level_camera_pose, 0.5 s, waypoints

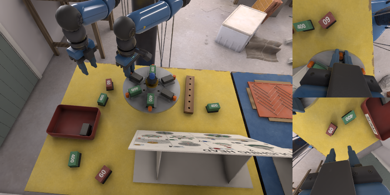R -238 518 490, 0 100 0, -56 0 -83, 41. L -68 554 494, 0 100 0, 56 0 83, 17. Base. Camera 645, 1 84 55, 100 -1 0
R441629372500600500444500417041 L483639374500600500556500583017 B500500500

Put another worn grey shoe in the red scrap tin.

R440629372 L483635374500600500556500583000
